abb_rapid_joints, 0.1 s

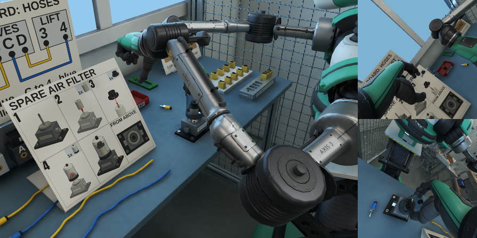R joints 97 5 -79 58 119 -105 -100, 469 52 136, 3 3 -100, -94 35 -2, 46, tips 15 16 124, 24 76 125, 6 77 125, -10 42 56, -22 41 52. L joints 93 73 -60 110 91 -53 -3, 559 233 291, 41 -13 -90, -70 59 -40, 50, tips 15 -14 125, 23 -79 126, 6 -79 125, -10 -40 66, -21 -39 59. Torso joints 230. Base. Camera 159 839 627, 35 -75 -56, -91 -42 -1
T_ROB_R: MoveAbsJ [97.1,4.6,-78.8,57.6,119.1,-105.3,-99.9], vmax, fine, tool0;
T_ROB_R: g_MoveTo 45.6;
T_ROB_R: Set_thumb [15.1,15.8,124.5];
T_ROB_R: Set_index [23.5,76.0,124.9];
T_ROB_R: Set_middle [6.0,76.7,125.4];
T_ROB_R: Set_ring [-10.4,42.0,56.1];
T_ROB_R: Set_little [-21.7,41.1,51.6];
T_ROB_L: MoveAbsJ [92.7,72.9,-60.1,109.6,90.7,-52.9,-3.0], vmax, fine, tool0;
T_ROB_L: g_MoveTo 50.2;
T_ROB_L: Set_thumb [15.2,-14.1,124.7];
T_ROB_L: Set_index [23.2,-79.3,125.7];
T_ROB_L: Set_middle [6.4,-79.3,125.2];
T_ROB_L: Set_ring [-10.2,-40.3,65.8];
T_ROB_L: Set_little [-21.3,-39.5,59.4];
Set_torso [230.2];
Set_base [0.0,0.0,0.0];

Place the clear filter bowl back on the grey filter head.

T_ROB_R: MoveAbsJ [96.5,4.9,-78.8,58.2,118.8,-104.7,-100.1], vmax, fine, tool0;
T_ROB_R: g_MoveTo 30.9;
T_ROB_R: Set_thumb [15.7,38.8,120.3];
T_ROB_R: Set_index [22.5,66.4,123.2];
T_ROB_R: Set_middle [5.8,63.2,121.7];
T_ROB_R: Set_ring [-10.7,42.2,55.7];
T_ROB_R: Set_little [-21.3,41.1,51.6];
T_ROB_L: g_MoveTo 50.1;
T_ROB_L: Set_thumb [15.4,-14.2,124.8];
T_ROB_L: Set_index [23.2,-79.4,125.7];
T_ROB_L: Set_middle [6.4,-78.7,125.2];
T_ROB_L: Set_ring [-10.3,-40.2,65.4];
T_ROB_L: Set_little [-21.7,-39.6,59.0];
